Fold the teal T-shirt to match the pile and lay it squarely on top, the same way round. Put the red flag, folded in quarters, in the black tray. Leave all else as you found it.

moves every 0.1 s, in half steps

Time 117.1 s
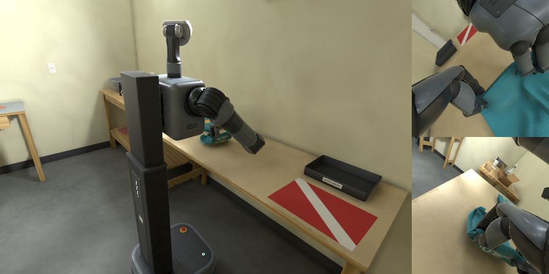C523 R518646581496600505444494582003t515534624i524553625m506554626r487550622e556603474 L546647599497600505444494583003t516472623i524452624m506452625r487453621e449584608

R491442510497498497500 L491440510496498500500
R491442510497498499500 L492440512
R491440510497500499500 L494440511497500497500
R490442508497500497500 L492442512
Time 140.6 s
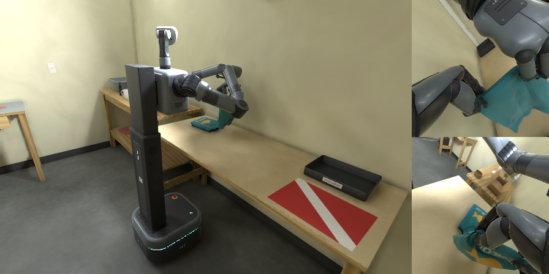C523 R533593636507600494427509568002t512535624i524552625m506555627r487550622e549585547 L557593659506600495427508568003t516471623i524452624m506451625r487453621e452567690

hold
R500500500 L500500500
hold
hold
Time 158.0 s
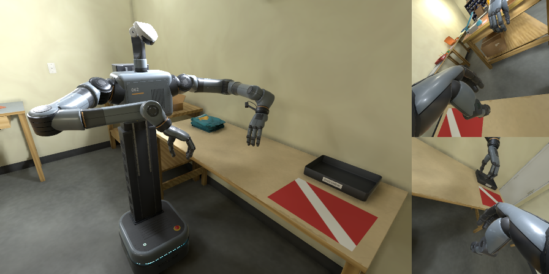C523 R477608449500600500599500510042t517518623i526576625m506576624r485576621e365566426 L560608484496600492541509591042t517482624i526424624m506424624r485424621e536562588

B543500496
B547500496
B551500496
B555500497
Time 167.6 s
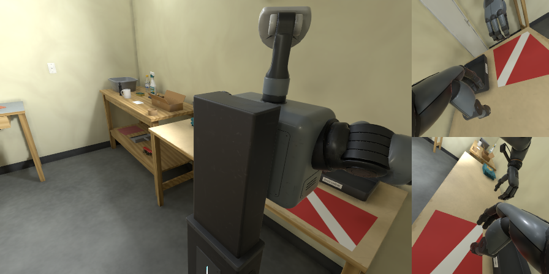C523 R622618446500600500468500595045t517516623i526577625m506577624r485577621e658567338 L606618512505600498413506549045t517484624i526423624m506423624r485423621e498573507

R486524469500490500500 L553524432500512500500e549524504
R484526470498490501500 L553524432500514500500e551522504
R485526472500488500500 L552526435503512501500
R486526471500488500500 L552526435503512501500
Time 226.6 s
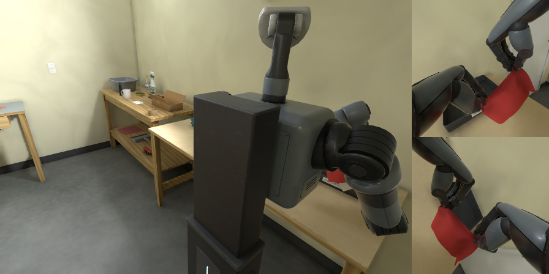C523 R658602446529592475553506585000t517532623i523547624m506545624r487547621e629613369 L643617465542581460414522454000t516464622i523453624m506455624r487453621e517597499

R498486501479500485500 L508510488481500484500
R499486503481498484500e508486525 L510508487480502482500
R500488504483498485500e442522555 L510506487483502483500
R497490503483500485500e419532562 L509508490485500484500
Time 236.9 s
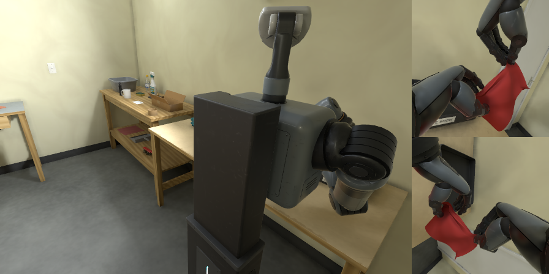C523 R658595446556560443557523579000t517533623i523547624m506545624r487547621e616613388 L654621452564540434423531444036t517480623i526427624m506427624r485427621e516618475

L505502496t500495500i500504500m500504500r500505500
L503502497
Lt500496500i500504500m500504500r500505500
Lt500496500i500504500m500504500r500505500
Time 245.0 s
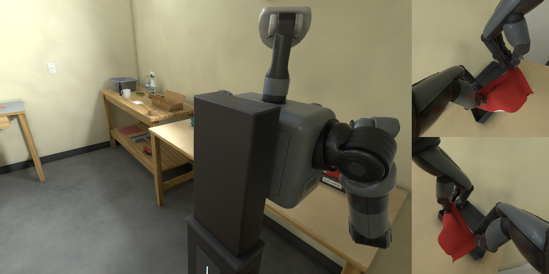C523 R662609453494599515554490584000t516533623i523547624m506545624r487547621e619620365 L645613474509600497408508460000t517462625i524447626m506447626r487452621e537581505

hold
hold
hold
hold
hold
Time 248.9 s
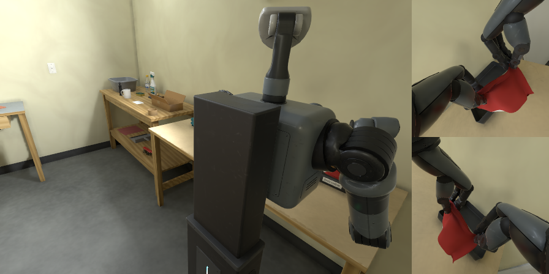C523 R662609453494599515554490584000t516533623i523547624m506545624r487547621e619620365 L645613474509600497408508460000t517462625i524447626m506447626r487452621e537581505

hold
hold
hold
hold
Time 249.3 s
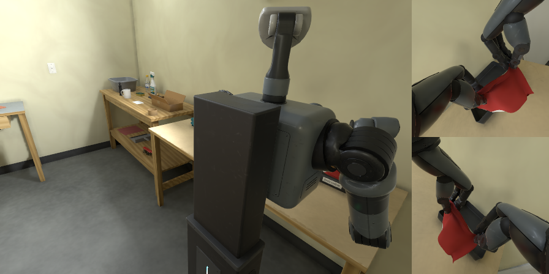C523 R662609453494599515554490584000t516533623i523547624m506545624r487547621e619620365 L645613474509600497408508460000t517462625i524447626m506447626r487452621e537581505

hold
hold
hold
hold
hold
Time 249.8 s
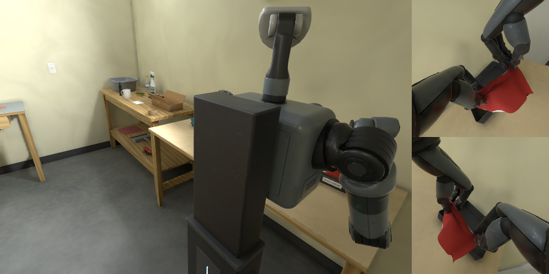C523 R662609453494599515554490584000t516533623i523547624m506545624r487547621e619620365 L645613474509600497408508460000t517462625i524447626m506447626r487452621e537581505

hold
hold
hold
hold
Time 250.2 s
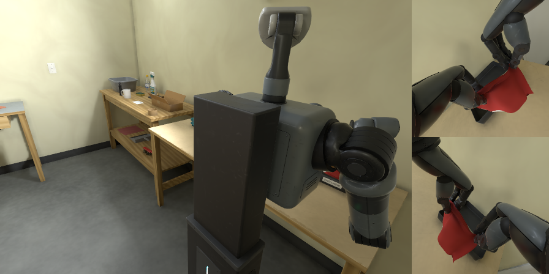C523 R662609453494599515554490584000t516533623i523547624m506545624r487547621e619620365 L645613474509600497408508460000t517462625i524447626m506447626r487452621e537581505

hold
hold
hold
hold
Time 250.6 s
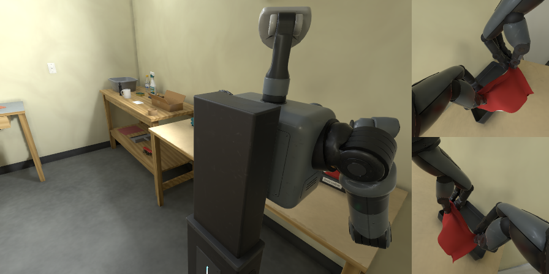C523 R662609453494599515554490584000t516533623i523547624m506545624r487547621e619620365 L645613474509600497408508460000t517462625i524447626m506447626r487452621e537581505

hold
hold
hold
hold
hold
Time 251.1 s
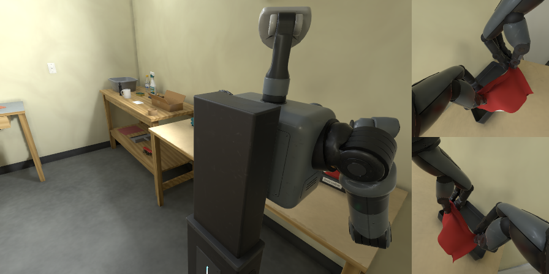C523 R662609453494599515554490584000t516533623i523547624m506545624r487547621e619620365 L645613474509600497408508460000t517462625i524447626m506447626r487452621e537581505

hold
hold
hold
hold
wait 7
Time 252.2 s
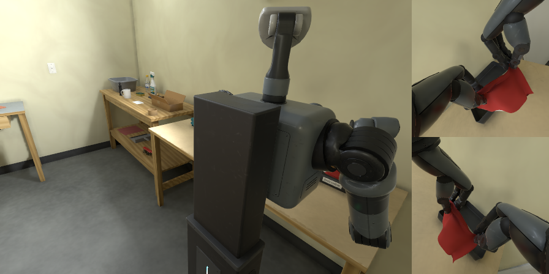C523 R662609453494599515554490584000t516533623i523547624m506545624r487547621e619620365 L645613474509600497408508460000t517462625i524447626m506447626r487452621e537581505

hold
hold
hold
hold
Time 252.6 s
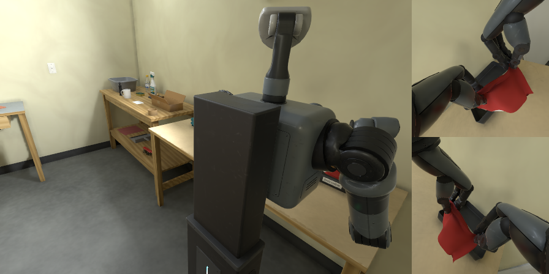C523 R662609453494599515554490584000t516533623i523547624m506545624r487547621e619620365 L645613474509600497408508460000t517462625i524447626m506447626r487452621e537581505

hold
hold
hold
hold
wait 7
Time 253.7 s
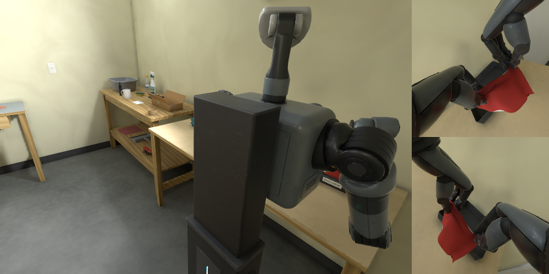C523 R662609453494599515554490584000t516533623i523547624m506545624r487547621e619620365 L645613474509600497408508460000t517462625i524447626m506447626r487452621e537581505

hold
hold
hold
hold
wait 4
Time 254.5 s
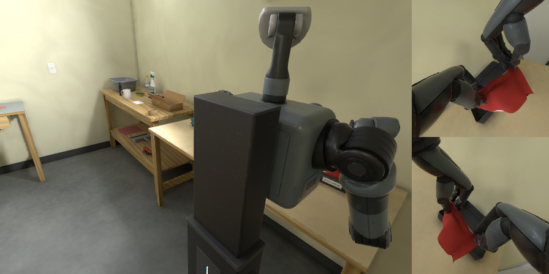C523 R662609453494599515554490584000t516533623i523547624m506545624r487547621e619620365 L645613474509600497408508460000t517462625i524447626m506447626r487452621e537581505

hold
hold
hold
hold
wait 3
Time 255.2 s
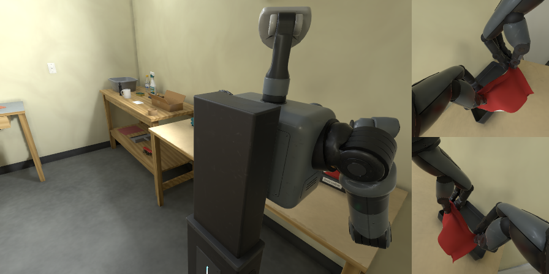C523 R662609453494599515554490584000t516533623i523547624m506545624r487547621e619620365 L645613474509600497408508460000t517462625i524447626m506447626r487452621e537581505

hold
hold
hold
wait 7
R509500512503500497500 L508500510503500497500
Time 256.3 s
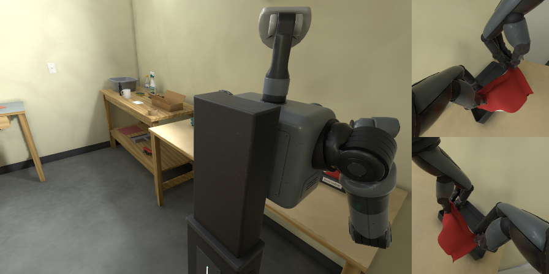C523 R662609453494599515554490584000t516533623i523547624m506545624r487547621e619620365 L645613474509600497408508460000t517462625i524447626m506447626r487452621e537581505

R521502522507500495500 L521502520504498494500
R533502530509502494500 L531504531503498490500
R540504536510504492500 L539504538503498486500
R541504540512504491500 L540504542505498485500
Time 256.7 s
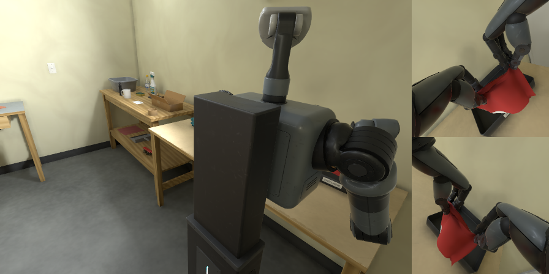C523 R669610460499598520554483582000t516533623i523547624m506545624r487547621e620619367 L652614480517599500410515459000t517462625i524447626m506447626r487452621e538582504

R541504538512504491500 L540504540507498484500
R543502537511504489500 L539504538507498484500
R543502539513504489500 L541504538505498485500e510504494
R541504540513504490500 L542504541505498485500
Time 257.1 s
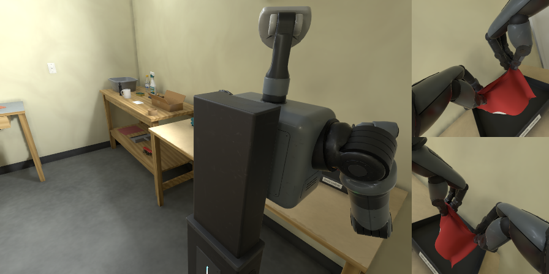C523 R680611470508595529555471579000t516533623i523547624m506545624r487547621e623617370 L663615490528596505413528459000t517462625i524447626m506447626r487452621e540583502

R541504540512504491500 L540504542505498485500
R543506539512504491500e525486503 L540504540505498485500
R543506539511504489500e528484500 L540506540505496485500
R542514535512504491500e514490507 L540512536505496485500
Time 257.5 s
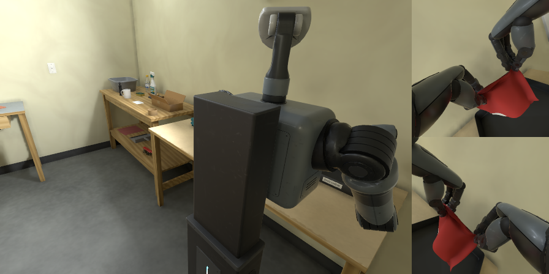C523 R690612479515592536555462575000t516533623i523547624m506545624r487547621e627614373 L672616499538592509417538458000t517462625i524447626m506447626r487452621e544586500

R539520534512504491500e501494514 L537520535507498486500
R535526534512504491500e496496517 L535528534507498486500
R534530532512504491500 L534532532506498487500
R530530527510502492500 L530530527505498490500
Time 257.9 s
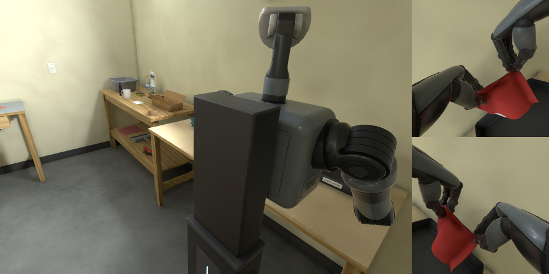C523 R697617485521588542554454570000t516533623i523547624m506545624r487547621e627612377 L679621506545588513421546459000t517463625i524447626m506447626r487452621e548590495

R524526523509502494500e506492509 L526526522505498491500
R517520517507502495500e510492503 L519518516504498494500
R512512508505502496500e508494499 L512512508502498495500
R504506505 L504506505
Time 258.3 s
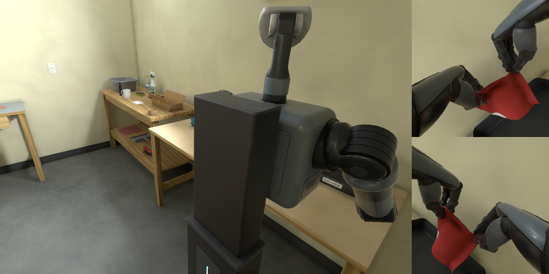C523 R702622489525585546553449567000t516533623i523547624m506545624r487547621e629610378 L684626510549586516424551459000t517463625i524447626m506447626r487452621e552593490

hold
R500500500
hold
hold
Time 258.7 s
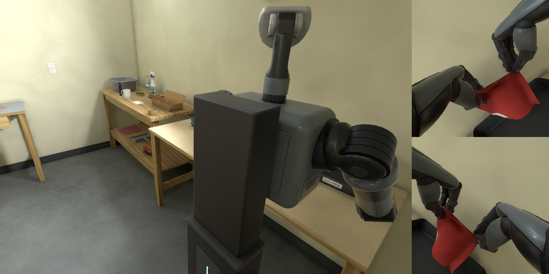C523 R702622489525585546553448567000t516533623i523547624m506545624r487547621e629610378 L684626510550585516425552459000t517463625i524447626m506447626r487452621e552593490

hold
hold
hold
hold
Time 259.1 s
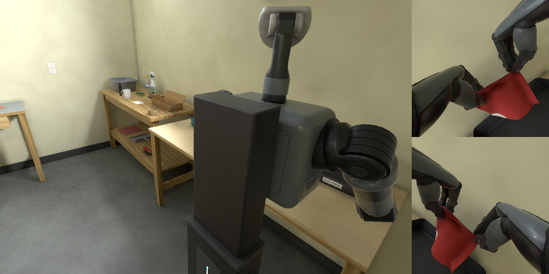C523 R702622489525585546553448567000t516533623i523547624m506545624r487547621e629610378 L684626510550585516425552459000t517463625i524447626m506447626r487452621e552593490

hold
hold
hold
hold
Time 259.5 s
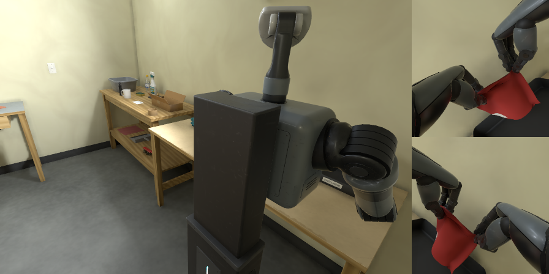C523 R702622489525585546553448567000t516533623i523547624m506545624r487547621e629610378 L684626510550585516425552459000t517463625i524447626m506447626r487452621e552593490

hold
hold
hold
hold
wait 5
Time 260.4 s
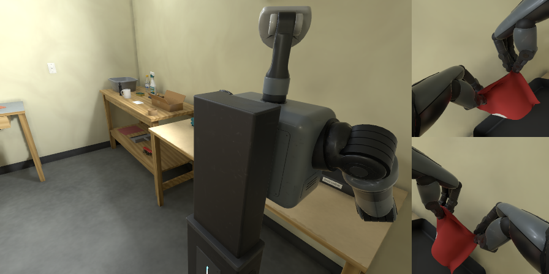C523 R702622489525585546553448567000t516533623i523547624m506545624r487547621e629610378 L684626510550585516425552459000t517463625i524447626m506447626r487452621e552593490

hold
hold
hold
hold
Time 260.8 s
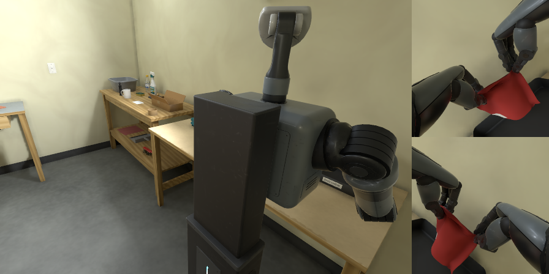C523 R702622489525585546553448567000t516533623i523547624m506545624r487547621e629610378 L684626510550585516425552459000t517463625i524447626m506447626r487452621e552593490

hold
hold
hold
hold
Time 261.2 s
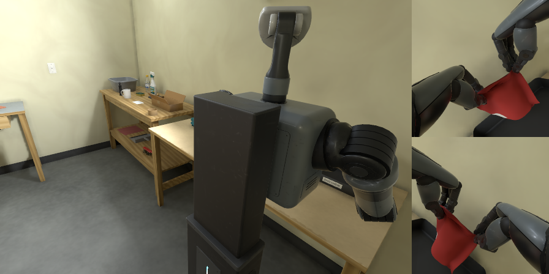C523 R702622489525585546553448567000t516533623i523547624m506545624r487547621e629610378 L684626510550585516425552459000t517463625i524447626m506447626r487452621e552593490

hold
hold
R503500503504500499500 L506500504501500497500
R509502507507502495500 L510502509503498492500
R515502511510504492500 L513504512506496489500
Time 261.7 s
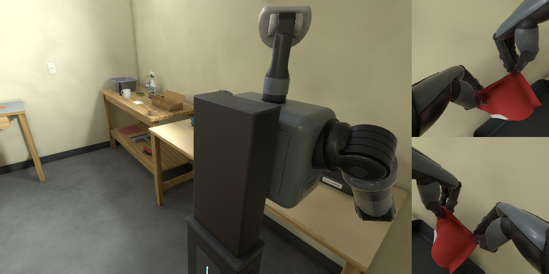C523 R703622490527583549553445565000t516533623i523547624m506545624r487547621e628610379 L686626511553583518427555460000t517463625i524447626m506447626r487452621e553594488

R517504515512502491500e495500510 L517504515507498486500
R516508513512502491500e499500509 L517506515507498486500
R512514508510502492500e493500509 L511514513505498490500
R507520506e491500510 L507522508502498495500
